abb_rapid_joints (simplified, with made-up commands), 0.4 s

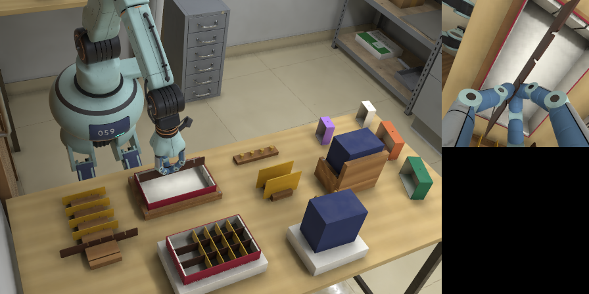R joints -5 17 106 4 49 4, 438 56 82, -4 6 -100, 100 -2 -4, 0, tips 0 -9 146, 6 4 146, -6 4 146. Torso joints 229. Camera 1320 -321 1067, -63 38 -68, 44 89 10
MoveAbsJ [-5.1,17.3,105.6,3.7,49.2,3.9], v10, fine, tool0;
g_MoveTo 0.0;
Set_thumb [0.0,-9.3,145.9];
Set_index [5.7,3.7,146.0];
Set_middle [-5.7,3.7,145.9];
Set_torso [229.0];

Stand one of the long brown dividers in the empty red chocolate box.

MoveAbsJ [-4.7,17.7,106.1,4.7,48.2,2.7], v20, fine, tool0;
Set_thumb [0.0,2.9,139.4];
Set_index [-9.6,-5.7,135.6];
Set_middle [9.1,-5.0,135.2];
